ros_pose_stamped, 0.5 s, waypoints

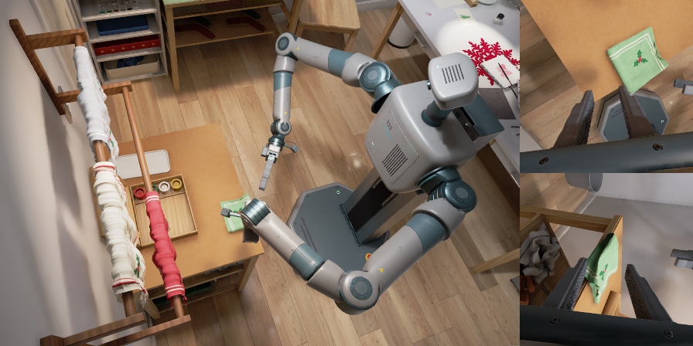R 490 -139 49, 55 76 -34, 20 27 94, 60. L 635 52 181, -6 -16 -98, -35 -92 17, 40. Base. Camera 899 432 1448, -26 -40 -88, -93 34 13
right_pose: {position: {x: 0.4898, y: -0.1393, z: 0.0488}, orientation: {x: 0.253, y: 0.779, z: 0.547, w: 0.176}}
right_gripper: {position: 0.0599}
left_pose: {position: {x: 0.6353, y: 0.0524, z: 0.1809}, orientation: {x: 0.980, y: -0.181, z: -0.016, w: 0.086}}
left_gripper: {position: 0.0395}
base: {forward: 0.0000, left: 0.0000, turn_left: 0.000}

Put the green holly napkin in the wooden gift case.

right_pose: {position: {x: 0.4923, y: -0.1260, z: 0.0404}, orientation: {x: 0.305, y: 0.753, z: 0.540, w: 0.222}}
right_gripper: {position: 0.0629}
left_pose: {position: {x: 0.6480, y: 0.0907, z: 0.2145}, orientation: {x: 0.962, y: -0.271, z: 0.034, w: 0.026}}
left_gripper: {position: 0.0425}
